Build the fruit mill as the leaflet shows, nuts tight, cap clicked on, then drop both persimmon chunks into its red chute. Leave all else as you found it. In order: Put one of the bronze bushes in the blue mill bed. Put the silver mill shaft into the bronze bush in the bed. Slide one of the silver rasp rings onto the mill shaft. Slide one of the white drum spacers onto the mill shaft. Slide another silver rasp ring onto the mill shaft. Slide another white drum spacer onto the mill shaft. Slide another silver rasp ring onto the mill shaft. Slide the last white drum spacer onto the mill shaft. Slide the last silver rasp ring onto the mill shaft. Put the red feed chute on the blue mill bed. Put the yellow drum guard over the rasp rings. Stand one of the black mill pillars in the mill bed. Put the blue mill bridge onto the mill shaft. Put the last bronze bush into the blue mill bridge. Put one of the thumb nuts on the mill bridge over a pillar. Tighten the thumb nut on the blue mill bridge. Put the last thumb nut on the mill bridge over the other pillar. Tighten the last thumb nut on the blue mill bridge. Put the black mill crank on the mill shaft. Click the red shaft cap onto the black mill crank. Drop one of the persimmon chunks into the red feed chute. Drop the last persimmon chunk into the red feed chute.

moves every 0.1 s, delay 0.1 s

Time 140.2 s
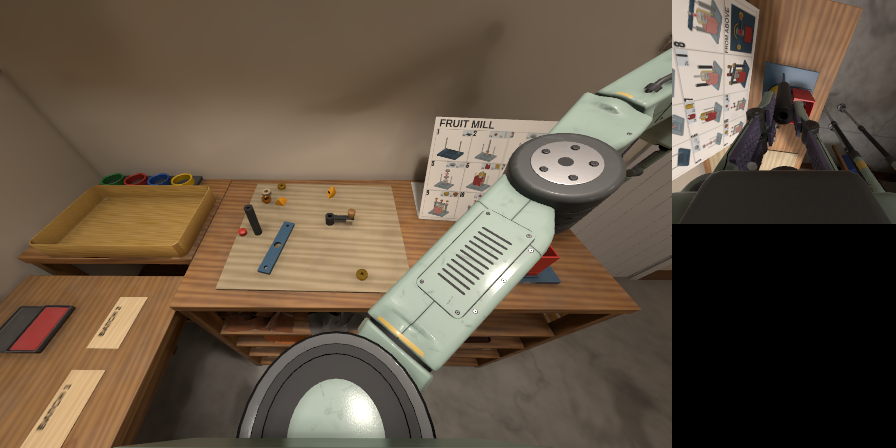C548 R637570341500600500516500401021e563543302 E500549

R499505500
R500505500
R500505500
R500505500
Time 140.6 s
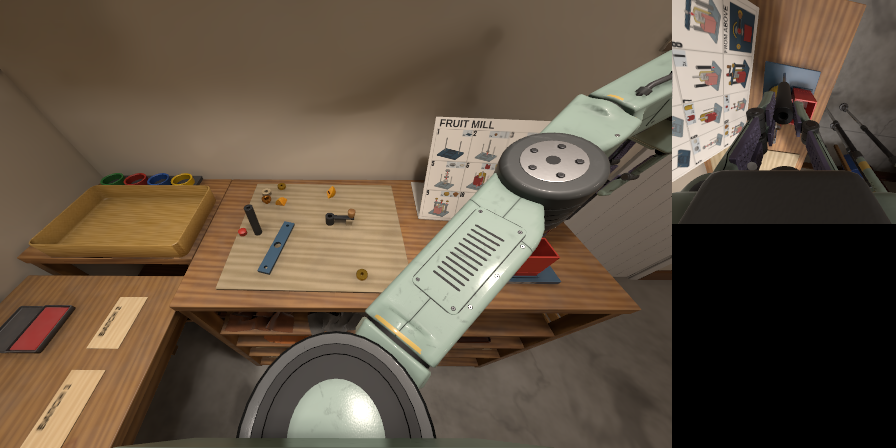C548 R636572341499600501515501401021e561544304 E500549

R500504500
hold
hold
hold
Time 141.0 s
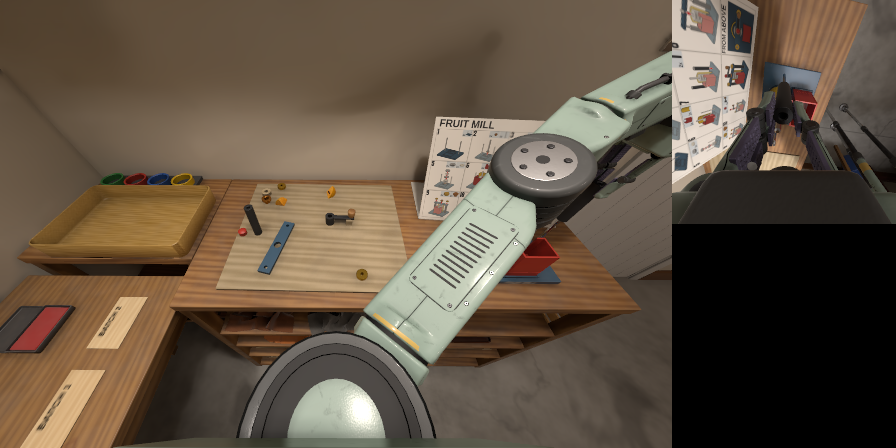C548 R637573341499600501515501401021e560544306 E500549

R499509500
R499519500e489506515
R500528501
R500531500
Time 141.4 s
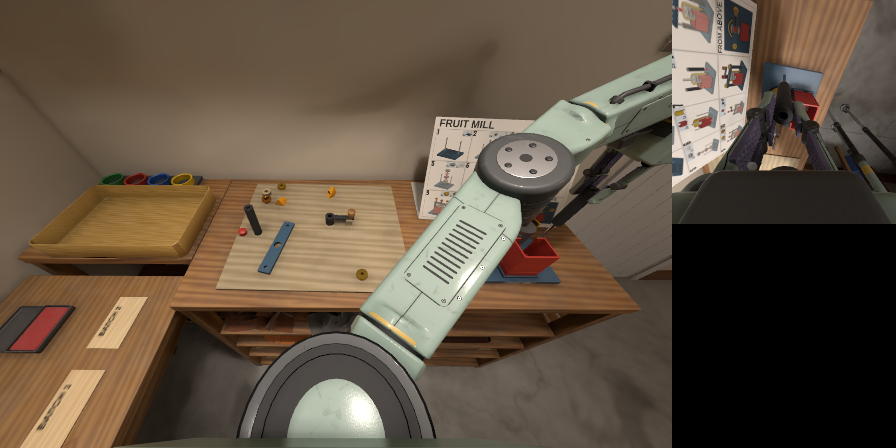C548 R636578341499600501515501401021e558546309 E500549

R500533500
R500534500
R500534500
R500533500e492513510
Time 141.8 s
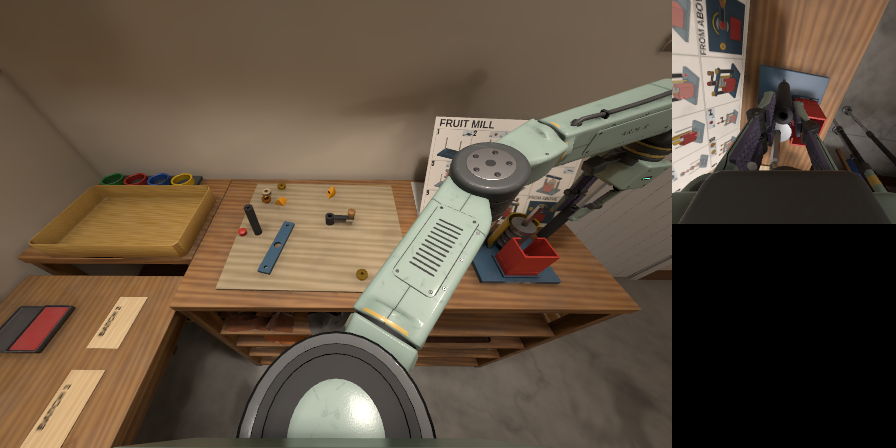C548 R636592341499600501515501401021e553553315 E500549

R500527500e495510507
R500519500
R500510500
R500503500
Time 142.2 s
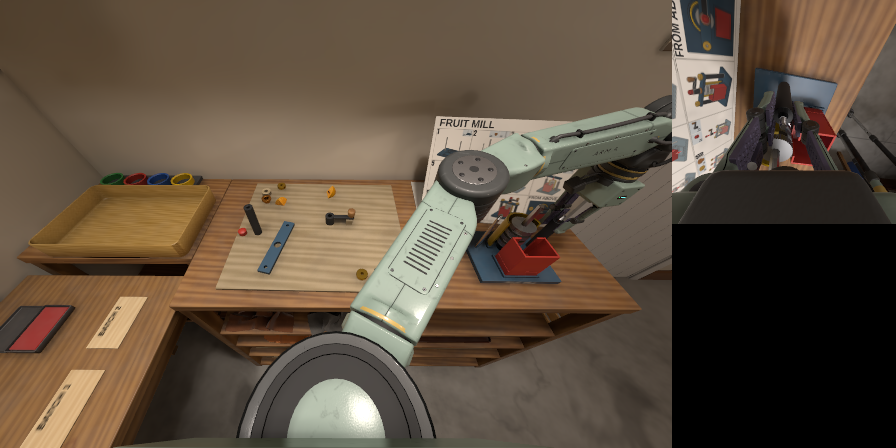C548 R636603341499600501516501401021e551558319 E500549

R500500500
hold
R500500500500500500513
hold
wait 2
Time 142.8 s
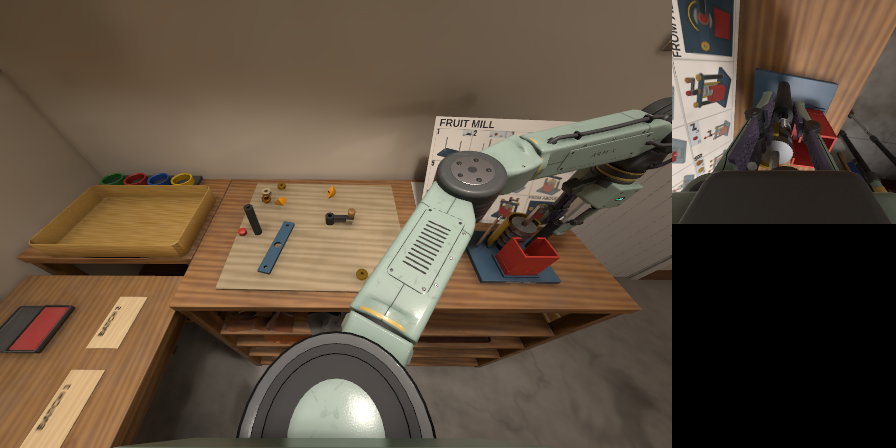C548 R636603341499600501516501401027e551558319 E500549

hold
hold
R500490500
R499479500
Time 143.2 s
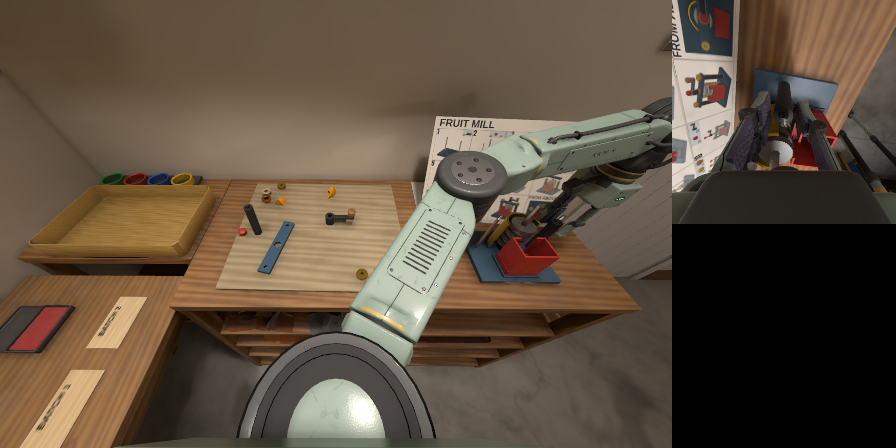C548 R636603341499600501516501401034e551558319 E500549

R495465500
R488457501
R475458502e481478507
R463465503e465479515
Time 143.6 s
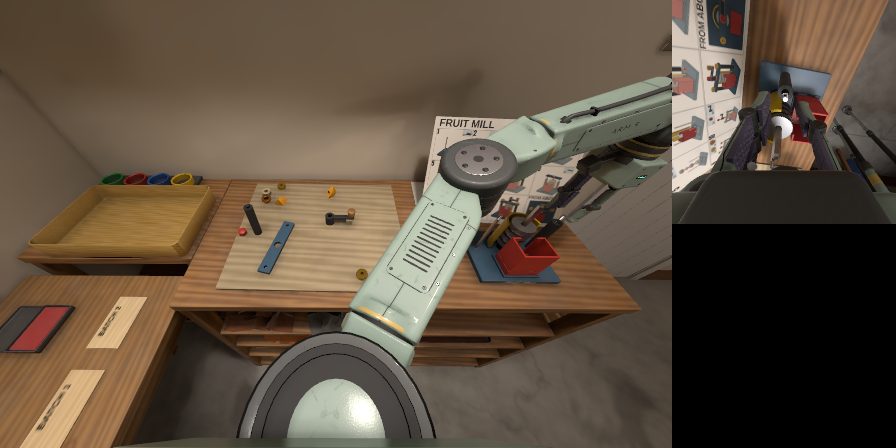C548 R633588341499600501515501401034e550552318 E500549

R453481505e452487522
R446493505
R443501505
R444503505e443501518
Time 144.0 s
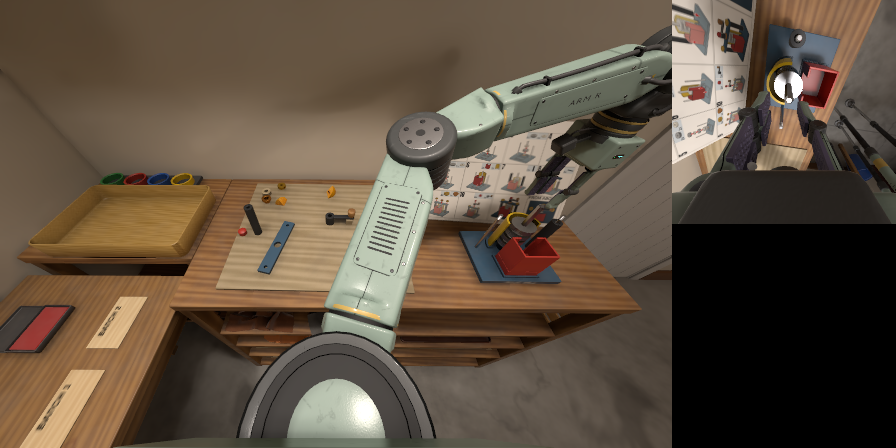C548 R613581343500600502515502401034e531547326 E500549

R443504505
R444504504
R443505505e445504506
R444504505499500501503e443492498
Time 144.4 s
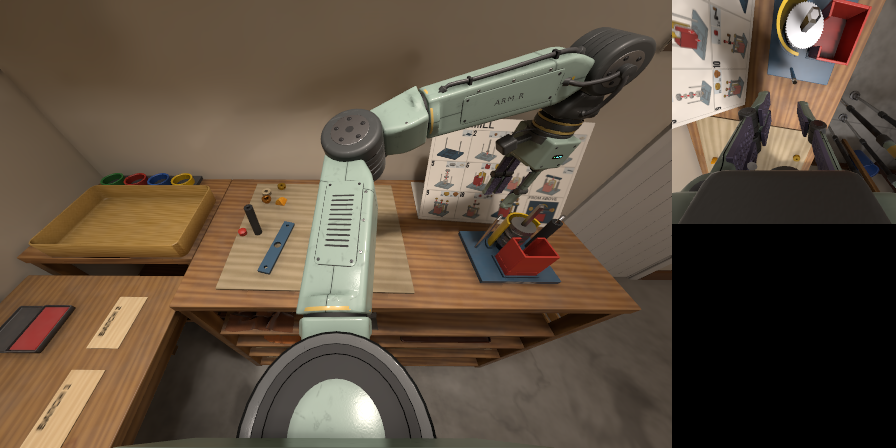C548 R590582345500600502515502401034e507548332 E500549

R443504504e443491494
R443504504e445498492
R443505505e447508492
R443504505e449509489
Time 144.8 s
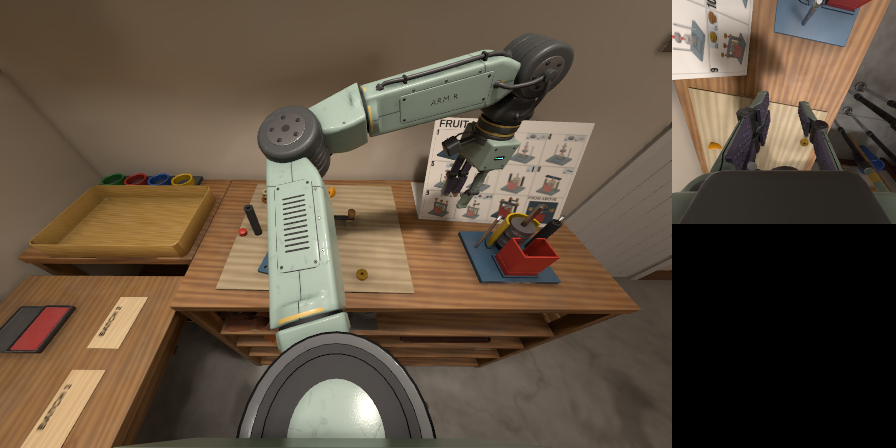C548 R566584347500600502515502401037e484546331 E500549

R445503505499500500500e450500483
R445504505e451493477
R444504504e453498476
R443504504e455506476
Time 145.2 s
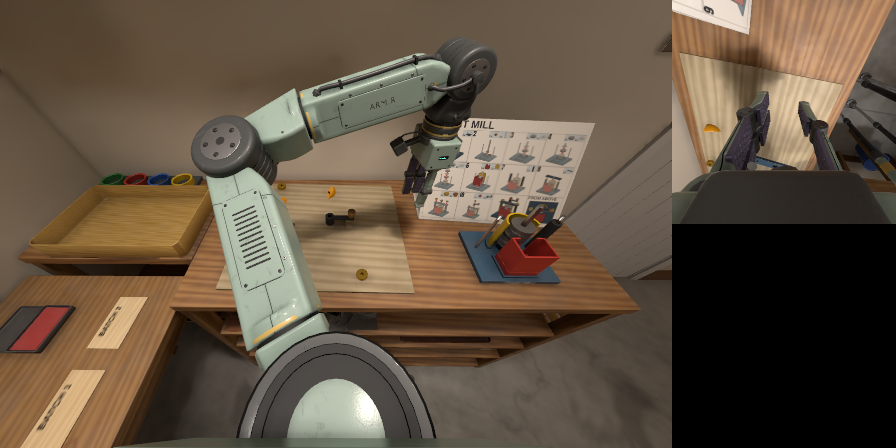C548 R543585349500600501515501401037e462547324 E500549

R444504505499500500500e458508475
R443504505e459497467
R444503505e463496466
R445503504499500501503e467503469
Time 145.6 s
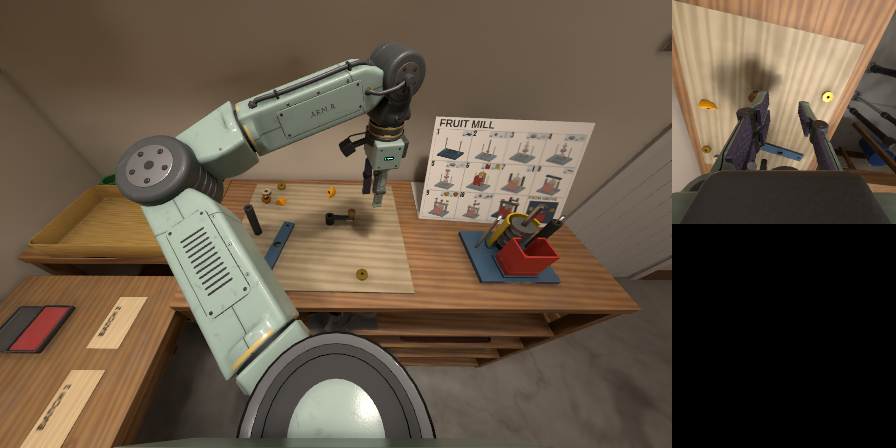C548 R519587351500600501515501401037e443548312 E500549

R445503504e469502467
R445504505e473495464
R444503505e475498465
R444503505500500500500e477508470
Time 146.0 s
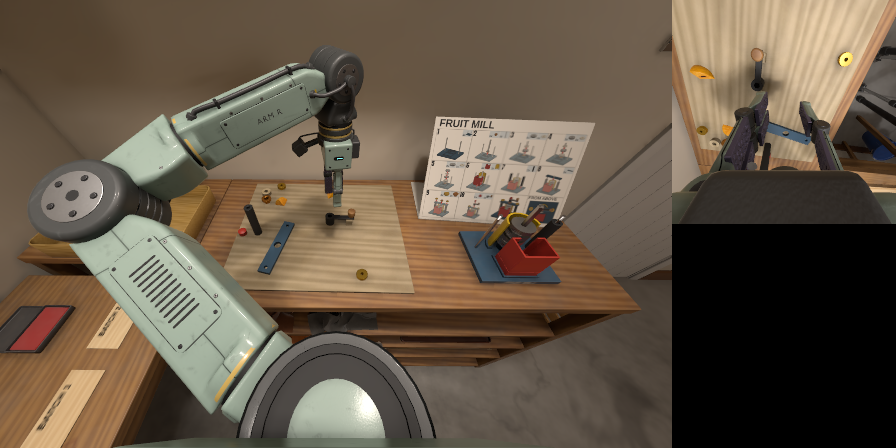C548 R496588353500600500515500401040e430548298 E500549

R443504505e479510471
R444504504e484497468
R444503504e488493470
R445502504e489500475
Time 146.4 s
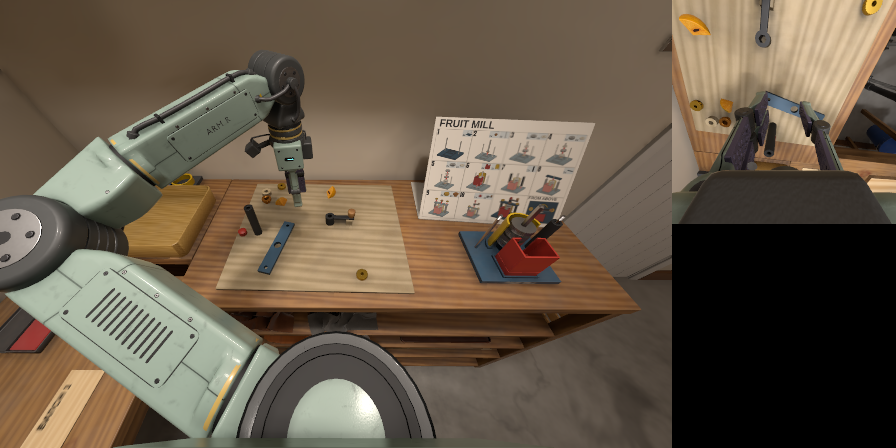C548 R473590355501600500515500401040e422550285 E500549

R445504505e489508479
R445505505e491509483
R449507504e493508487
R458509503
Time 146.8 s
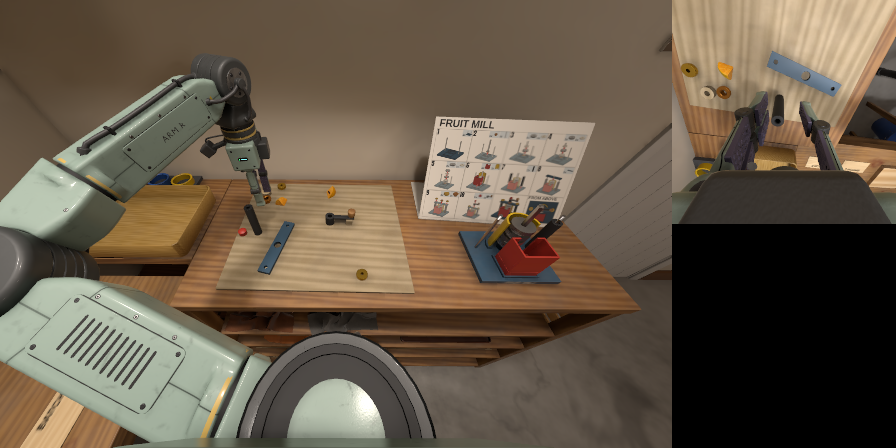C548 R450591357501600500515500401040e417552276 E500549

R474513502
R490514501
R500510501
hold
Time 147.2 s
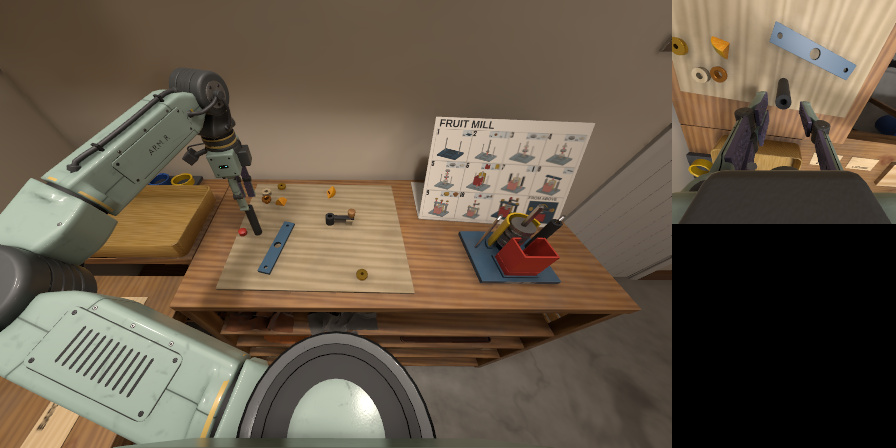C548 R441596357500600500515500401040e415556273 E500549

hold
hold
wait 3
R500506500
R500512500
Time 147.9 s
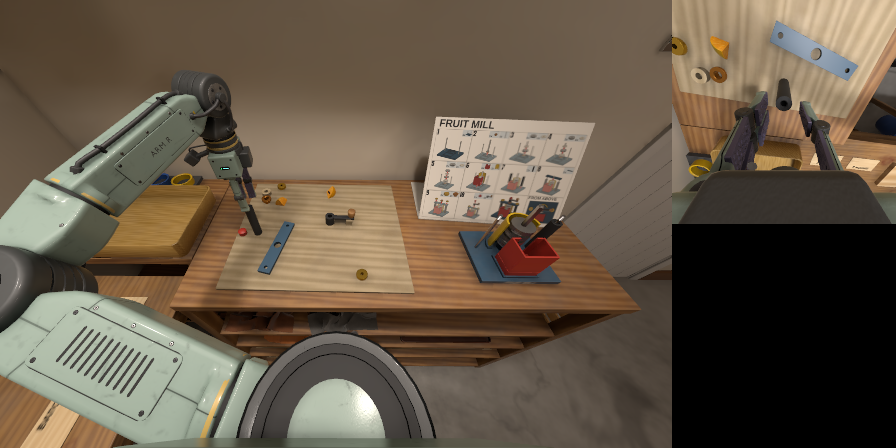C548 R441597357500600500515500401040e415556273 E500549

R500517500
R499517500e498506497
R499515500
R499510500500500500474
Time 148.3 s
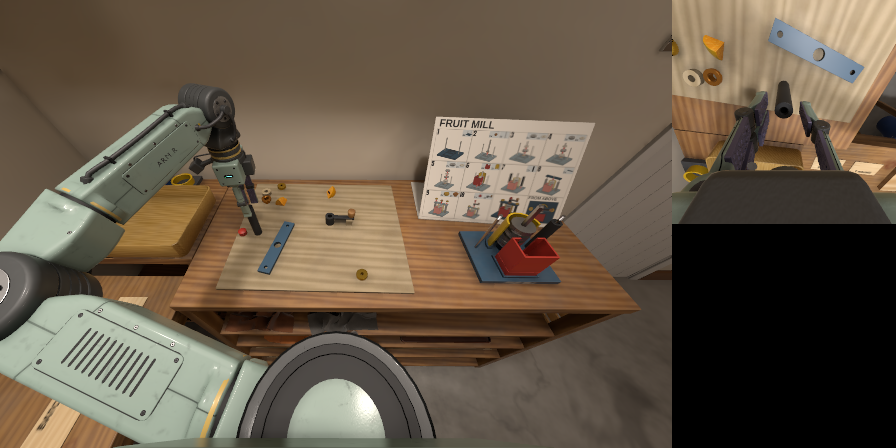C548 R441603357500600500515500401040e414559273 E500549

R500506500
hold
hold
R500500500
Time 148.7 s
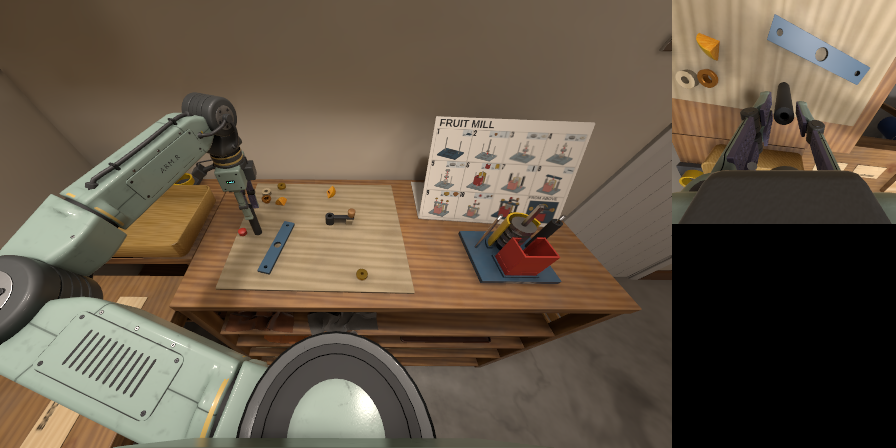C548 R441606357500600500515500401027e414560273 E500549

hold
hold
hold
R500500500500500500490
